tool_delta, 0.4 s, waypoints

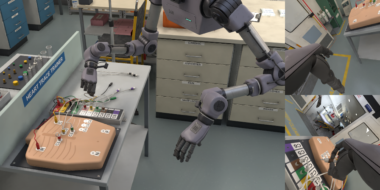R -271 902 1335, -22 92 -33, 20 -29 -94, 1, tips 16 34 108, 22 55 109, 5 45 63, -12 43 56, -28 40 51. L 178 904 949, 0 100 0, 83 0 56, 96, tips 15 12 123, 26 -105 124, 5 -106 125, -16 -106 122, -40 -102 103. Base. Camera 1044, 0 56 83, 100 1 0

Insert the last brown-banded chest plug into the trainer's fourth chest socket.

R465582539490479478499t501509496i499492495m500500501r500500500l500499501 L500500500 B500500500
